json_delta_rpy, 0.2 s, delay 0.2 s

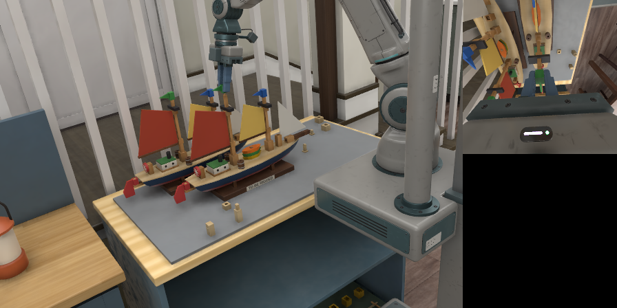R 525 223 335, -1 22 -98, -100 0 1, 15. Base. Camera -566 868 703, 78 -46 -42, -55 -82 -13

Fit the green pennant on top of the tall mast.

{"arm": {"position": {"x": 0.1, "y": 0.2, "z": -7.0}, "grip": 0.00}}
